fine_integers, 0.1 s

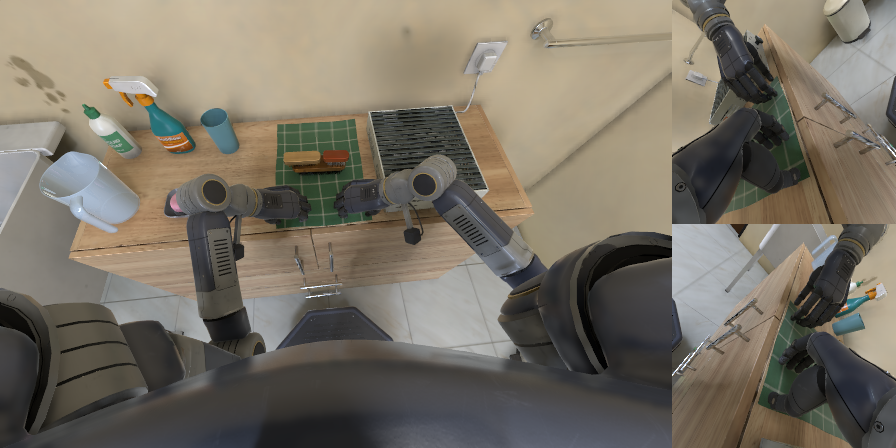R 397 -87 822, 24 0 -97, 10 100 3, 43, tips 15 18 124, 21 76 125, 4 76 125, -12 77 122, -27 79 110. L 396 86 822, 24 0 -97, -11 99 -2, 43, tips 15 -18 124, 21 -76 125, 4 -76 125, -12 -77 122, -27 -79 109. Base. Head -5 64. Camera 94 -6 1396, 43 -4 -90, -9 -100 0
39747,-8664,82197,1428,28927,233,4341,1489,1766,12434,2117,7603,12540,415,7612,12513,-1207,7734,12210,-2726,7898,10959,39615,8591,82187,-1682,28916,-160,4343,1536,-1765,12435,2097,-7615,12528,413,-7601,12497,-1242,-7723,12166,-2733,-7925,10943,0,0,0,-886,11177

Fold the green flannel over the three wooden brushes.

39695,-8681,80875,1402,28898,234,4333,1497,1752,12434,2066,7577,12538,366,7584,12515,-1203,7716,12207,-2727,7881,10960,39563,8570,80870,-1670,28897,-193,4377,1547,-1742,12436,2094,-7665,12524,413,-7552,12514,-1243,-7705,12163,-2726,-7911,10944,-4,16,2,-889,11177
